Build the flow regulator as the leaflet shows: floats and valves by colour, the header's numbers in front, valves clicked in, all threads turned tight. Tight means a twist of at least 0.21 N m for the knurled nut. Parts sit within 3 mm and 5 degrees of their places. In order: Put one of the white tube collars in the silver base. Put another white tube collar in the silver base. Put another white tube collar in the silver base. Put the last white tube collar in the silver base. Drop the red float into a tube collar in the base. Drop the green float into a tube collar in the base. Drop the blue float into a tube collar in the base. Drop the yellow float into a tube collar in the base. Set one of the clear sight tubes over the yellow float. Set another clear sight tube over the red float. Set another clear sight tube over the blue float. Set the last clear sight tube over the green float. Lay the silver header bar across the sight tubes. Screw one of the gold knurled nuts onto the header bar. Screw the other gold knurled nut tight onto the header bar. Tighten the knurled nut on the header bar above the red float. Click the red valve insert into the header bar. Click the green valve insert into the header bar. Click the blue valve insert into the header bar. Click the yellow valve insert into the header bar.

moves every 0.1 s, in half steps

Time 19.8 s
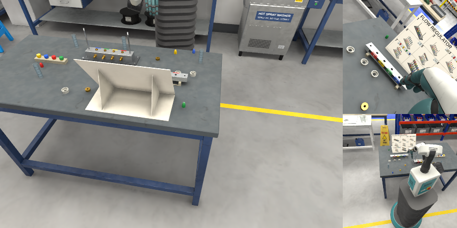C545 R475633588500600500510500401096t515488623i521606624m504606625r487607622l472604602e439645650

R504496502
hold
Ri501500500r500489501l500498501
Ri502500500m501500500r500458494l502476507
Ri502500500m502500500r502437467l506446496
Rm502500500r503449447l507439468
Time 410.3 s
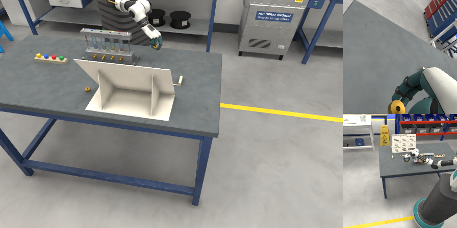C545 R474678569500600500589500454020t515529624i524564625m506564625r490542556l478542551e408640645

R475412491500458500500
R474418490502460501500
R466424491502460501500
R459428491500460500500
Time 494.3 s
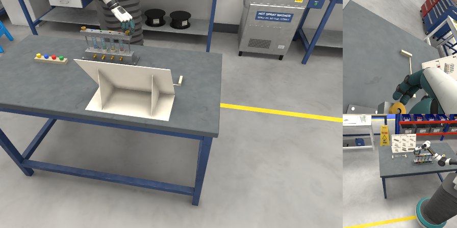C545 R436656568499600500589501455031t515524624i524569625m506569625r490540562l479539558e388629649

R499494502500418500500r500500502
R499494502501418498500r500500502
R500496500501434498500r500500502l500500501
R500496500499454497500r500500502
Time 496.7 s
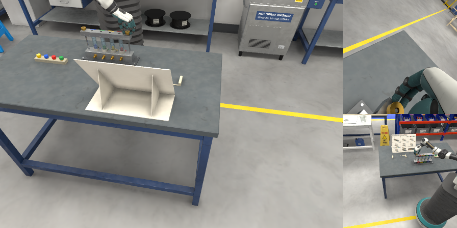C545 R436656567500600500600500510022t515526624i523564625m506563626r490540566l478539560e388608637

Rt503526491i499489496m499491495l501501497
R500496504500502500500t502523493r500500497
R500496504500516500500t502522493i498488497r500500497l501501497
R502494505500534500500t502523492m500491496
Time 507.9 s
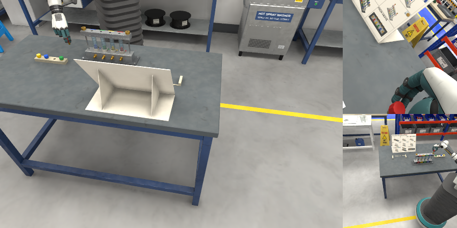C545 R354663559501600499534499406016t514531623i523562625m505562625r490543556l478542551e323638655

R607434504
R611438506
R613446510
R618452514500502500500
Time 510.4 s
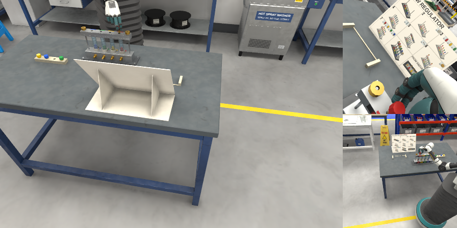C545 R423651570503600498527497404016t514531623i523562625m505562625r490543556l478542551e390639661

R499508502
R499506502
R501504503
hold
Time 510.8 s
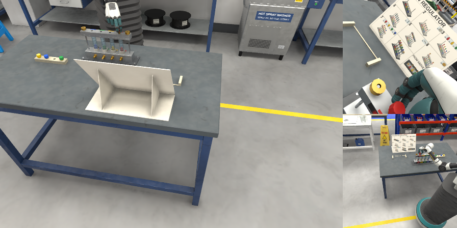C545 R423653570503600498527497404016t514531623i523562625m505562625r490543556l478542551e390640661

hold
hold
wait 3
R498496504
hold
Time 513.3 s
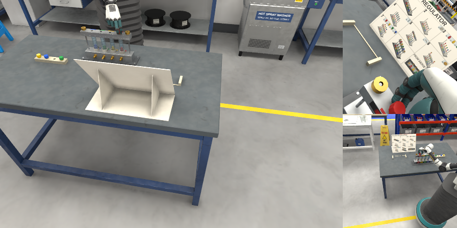C545 R423656570503600498527497404016t514531624i523562625m505562624r490543556l478542551e389641662

R501490503
R500490504499500502500
hold
hold
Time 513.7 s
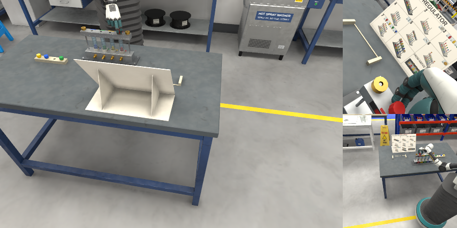C545 R423656570502600498527497404016t514532624i523562625m505562625r490543556l478542551e389641662

Rt503522492i498488496m500489496
Rt501508498i499496499m500496499
Rt500499500i500501500m500501500
R501492503t500497500i500503500m500503500
Rt500497499i500503499m500503499
Rt500498500
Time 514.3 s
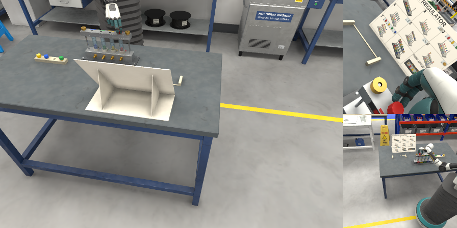C545 R423655570502600497527497404022t514528624i524566625m505565625r490543556l478542551e389641662

Rt500498500i500501500
Rr500499502l500500503
R501496503m501501501r500498506l501498505
R501480503r500498504l501497506
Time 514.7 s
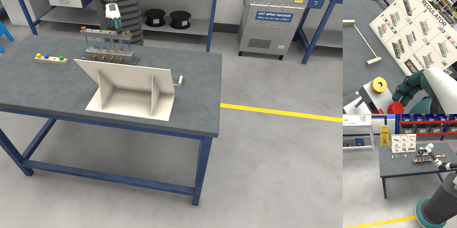C545 R423655570502600498527497404025t514527624i524567625m506567625r490542560l478541555e389640662

R500464504r500498506l500499503
R496462503r500499505l500500502
R487474500500498500500t501499501i500501500l500500502
R461482488500494500500
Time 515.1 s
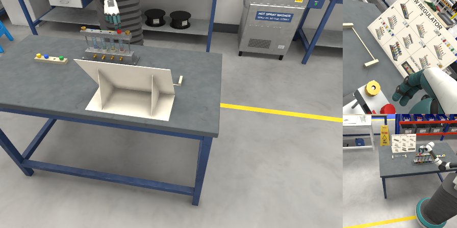C545 R422649570502600497527497404026t514526624i524567625m506567625r490540565l478540558e390639660

R433486477500492500500r500500501
R407490465500492500500l501500501
R396494461502490501500
R390500463502490501500
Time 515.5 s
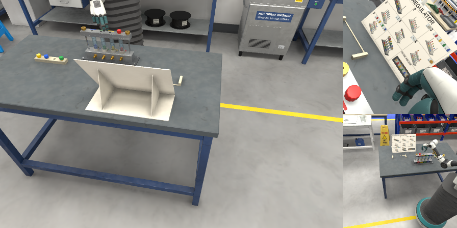C545 R403648562502600498534498406027t515526625i524568625m506567625r490540566l479540559e375639653

R391506466500490500500
R392516468500492500500l500499500
R394526474
R396542482501498503500
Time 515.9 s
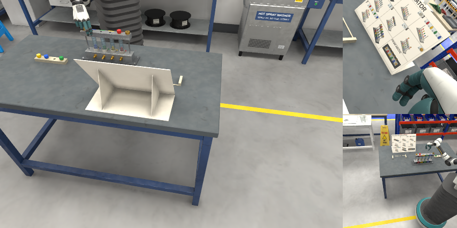C545 R382653556502600499538498408027t515526625i524568625m506567625r490540566l479539559e355639648

R398554490
R404562500
R408568506500502500500
R409572512500504500500
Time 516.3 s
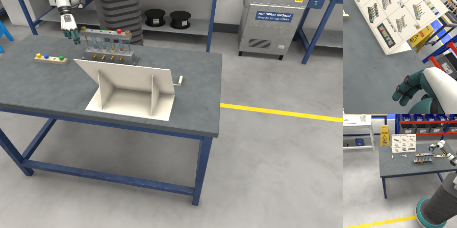C545 R363666555501600500538499407027t515526625i524568625m506567625r490540566l479539559e337640652

R410570515500506500500
R409568516499508502500
R409564516499510502500
R407562515500512500500
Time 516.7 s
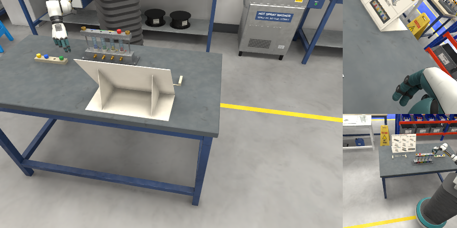C545 R344680558500600500532499405027t515526625i524568625m506567625r490540566l479539559e322640659

R410556515500512500500
R428544511500508500500
R451530507499506502500
R475514504
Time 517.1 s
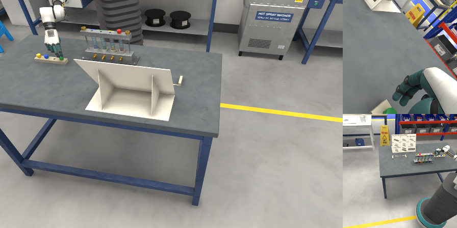C545 R331689560500600500527500404027t515526625i524568625m506567625r490540566l479539559e313638663

hold
hold
hold
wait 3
R504496502
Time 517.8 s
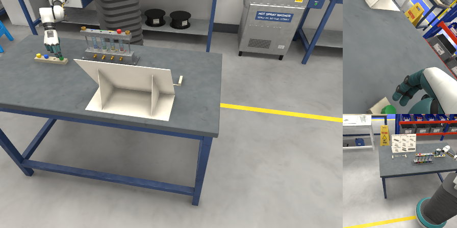C545 R330689560500600499527499404027t515526625i524568625m506567625r490540566l479539559e313638663

hold
hold
hold
R502508501
R502518501
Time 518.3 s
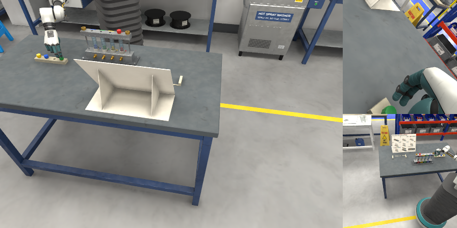C545 R331689560500600499527499404027t515526625i524568625m506567625r490540566l479539559e313638663

R502524501
R502520501500500500500
R502516501
R502508501
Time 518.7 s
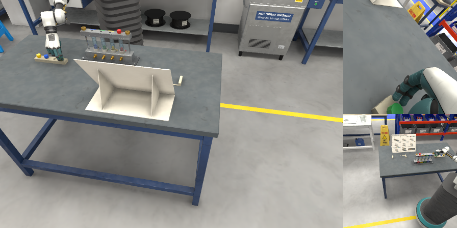C545 R331694559500600500527500404027t515526625i524568625m506567625r490540566l479539559e316640662

hold
R501498503
hold
Rt500506500i500495500m500495500
hold
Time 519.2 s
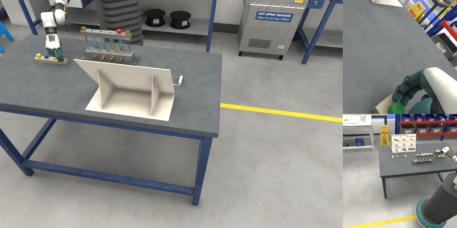C545 R331695559500600500527500404022t515528625i524565625m506565625r490540566l479539559e317640662

Rt500506500i500495500m500495500
Rt500500499i500495500m500494500
Rt500508498i500497499m500497499
Rt502520493i499492497m499492496r500500498l500501498
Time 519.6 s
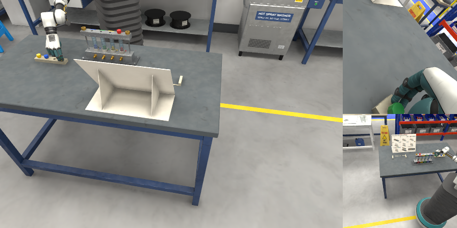C545 R331695559500600500527500404019t515528625i524562625m507562626r490540566l479539559e317640662

Rt503532488i498489496m499489494r500500497l501500497
Rt504533487i497486495m499486493l501501497
R501492503t503531487r500500497l501501497
R502484501i497485494r500500497
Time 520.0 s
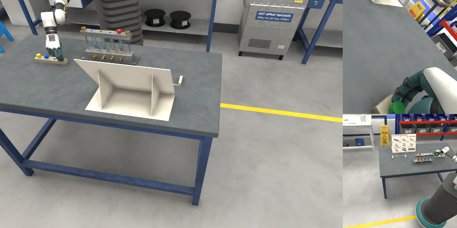C545 R331695560500600500527500404016t515531624i523563625m506562625r490540562l479540555e316640663

R502472501l500500498
R502460501m500486493r500500497l500500498
R501462503
Rr500501497l500501498
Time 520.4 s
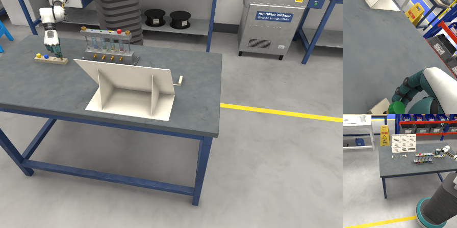C545 R331689559500600500527500404016t516532624i523563625m506562625r490540559l479540553e314638663

R501490503
hold
Rt502529488m499485493r500501499l500501499
R504494502
R505476503500498500500
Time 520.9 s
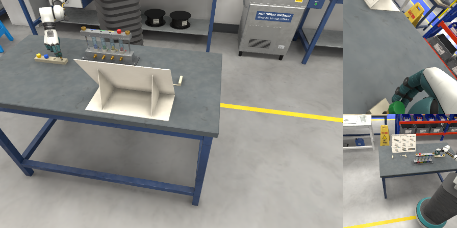C545 R331688559500600500527500404016t515532624i523563625m506562625r490542557l478542551e313638662

R510454503500494500500r499501499
R523428504500492500500
R542412507500490500500
R563408505498488499500
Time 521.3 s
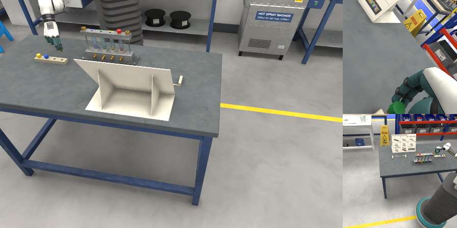C545 R336674560500600500532500405016t515532624i523563625m506562625r490542556l478542551e310634661

R578412504498488499500
R587422500498492499500
R592428498499494502500
R598434499500496500500
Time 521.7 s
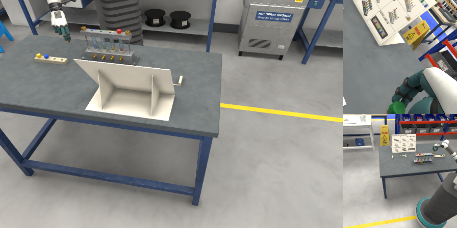C545 R353660559500600498537498407016t515532624i523563625m506562625r490542556l478542551e319636656

R600438505498498499500
R600446513498502499500
R601456523497504501500
R603466536497508501500
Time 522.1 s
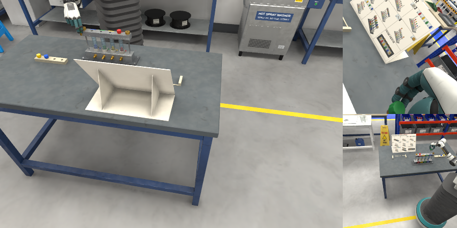C545 R373650562500600497536497407016t515532624i523563625m506562625r490542556l478542551e338641652

R602476547497510501500
R598486554500512500500
R588496555500510500500
R567504548500508500500
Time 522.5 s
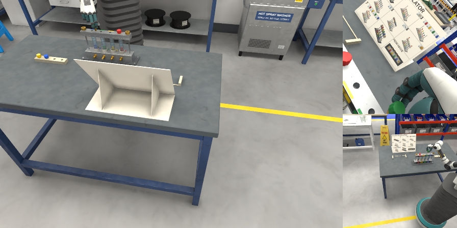C545 R392649572500600496529496404016t515532624i523563625m506562625r490542556l478542551e360646657

R543506535500508500500
R520504518
R508500507
hold
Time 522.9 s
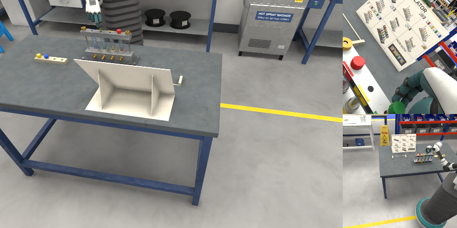C545 R396650575500600496526496404016t515532624i523563625m506562625r490542556l478542551e368648661

R501496503
hold
R502498505
R503504504
R501508503
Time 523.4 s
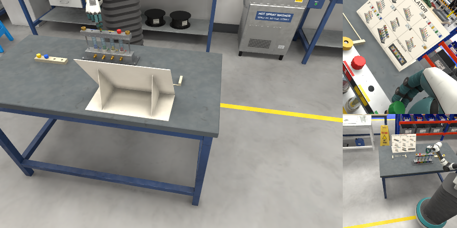C545 R396650575500600496526496404016t515532624i523563625m506562625r490542556l478542551e368649661

R501510503
R501510503t501529488i498484494m500485492r500501499
R501508503
R501504503
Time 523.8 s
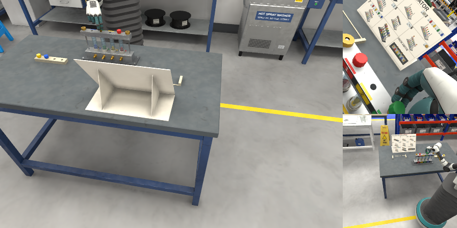C545 R396653575500600496526496404016t514532624i524562625m506562625r490543556l478542551e367649662

hold
hold
hold
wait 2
R498496504t504528488
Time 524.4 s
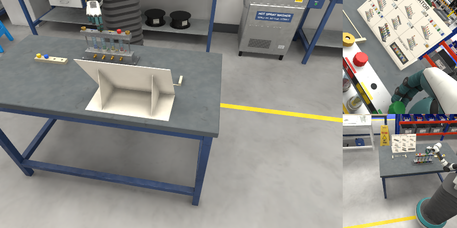C545 R396653575500600496526496404016t514532624i524562625m506563625r490543556l478542551e367650662

hold
hold
hold
R501500503
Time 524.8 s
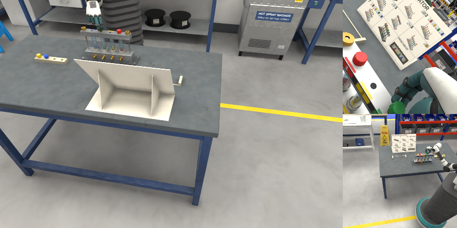C545 R395653575500600496526496404016t514532624i524562625m506562625r490543556l478542551e367650662

R501504503
R501512503
R501516503
R501518503
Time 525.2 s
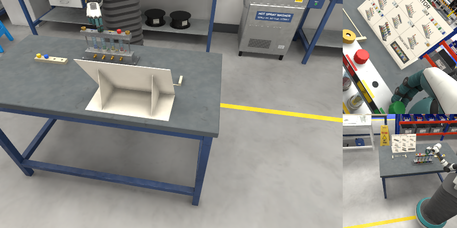C545 R395656574500600496526496404016t514531624i524562625m506562625r490543556l478542551e366650663

R500522504
R500530504
R501536503
R501536503t504530487i497486495m499486494
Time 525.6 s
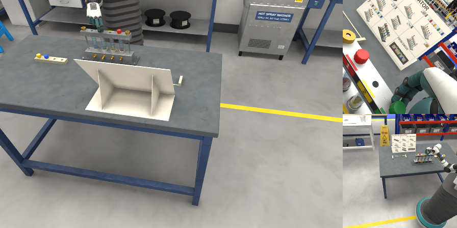C545 R395656575501600494526494404016t514531624i524562625m506562624r490543556l478542551e366651664

R501534503
R501526503
R501514503
R499504502
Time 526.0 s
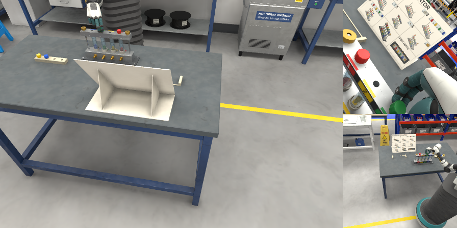C545 R396656575501600495526495404015t514532623i524563625m505563625r490543556l478542551e366651663

R501496503
R501492503
R501488503
hold
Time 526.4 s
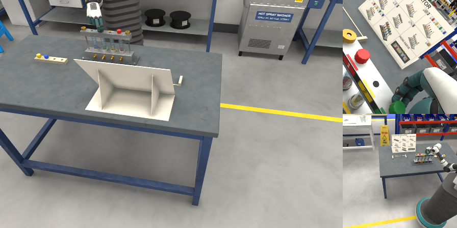C545 R396656575500600497527497404016t514532623i524563625m505563625r490543556l478542551e366650663

hold
Rt503523492i498489497m500489496
Rt501508498i499496499m500496499
Rt500499500i500501500m500501500
Rt500497500i500503500m500503500
Rt500497499m500503499
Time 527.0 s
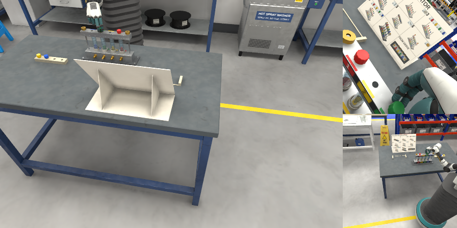C545 R395655575500600496526496404020t514530624i524565625m505565625r490543556l478542551e366650663

Ri500502500
R501496503
R501480503t500499500i500500499r500499502l500499501
R499464502t500499501i500500499r500498504l501498503
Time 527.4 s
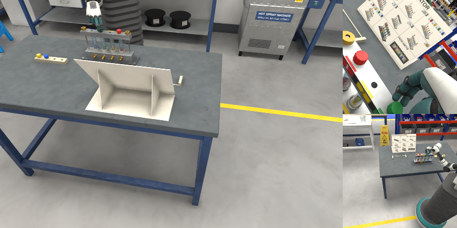C545 R395654575500600496526496404024t514528623i524567625m505567625r490543556l478542551e367650662

R494464499t501499501i500501500r500499503l501497504
R482474495500498500500t501499501m501501501r500498508l501498507
R453484481500496500500t501499501r500499504l500499504
R423488465500496500500
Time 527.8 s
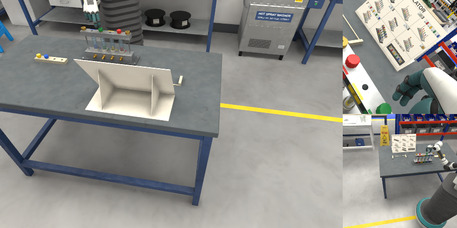C545 R392649573500600496528496404026t515526624i524568625m506568625r490540564l479539558e363647658

R399494456r500500502l500500502
R388500455500498500500
R384510462
R387522470503502499500r500500501
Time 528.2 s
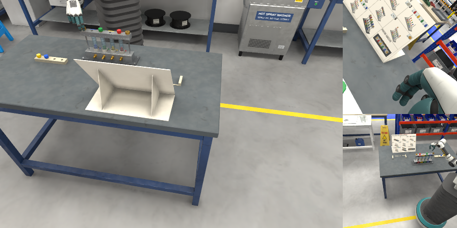C545 R373649564500600497529497404027t515526625i524568625m506568626r490540565l478539560e339642653

R389538483503504499500
R392552493500506500500
R396564502500510500500
R399568509500512500500
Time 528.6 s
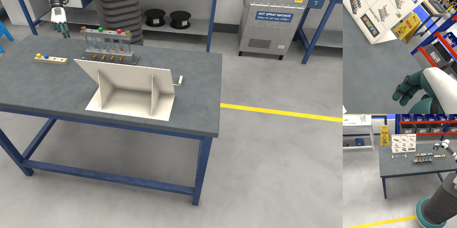C545 R348660561500600498525498403027t515526625i524568625m506568626r490540566l478539560e316636658

R400570512500514500500
R399572513502516501500
R400570512502516501500
R399568509500518500500
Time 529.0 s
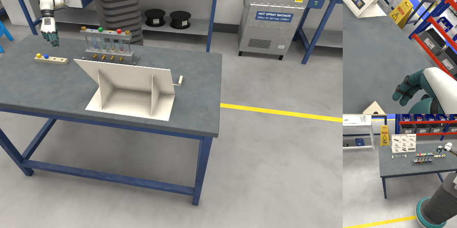C545 R331672563500600499516499401027t515526625i524568625m506568626r490540566l478539560e302630665

R399564506500518500500
R402560504500518500500
R421546502500516500500
R444534502500512500500
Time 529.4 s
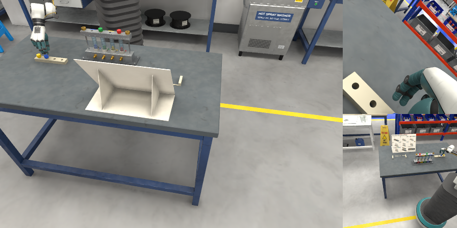C545 R309686564501600500503500400027t515526625i524568625m506568626r490540566l478539560e298628668

R472516501
hold
hold
hold
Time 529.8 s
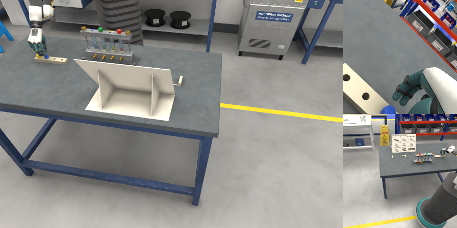C545 R306689564501600500501500400027t515526625i524568625m506568626r490540566l478539560e298628668

hold
hold
R503496499
hold
hold
